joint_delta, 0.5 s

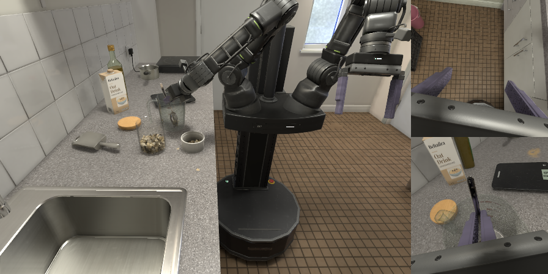R joints -66 53 -107 141 -22 49 110, 162 -476 121, -55 -57 -61, -72 70 0, 8. L joints -74 6 -51 106 -22 55 20, 518 101 244, 41 -7 -91, -17 -99 0, 110. Torso joints 574. Camera 1066 -309 506, -85 -1 -53, -1 100 0

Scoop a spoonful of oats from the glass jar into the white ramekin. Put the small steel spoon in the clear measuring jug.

R505500510509504481507492 L500501500500500500500500
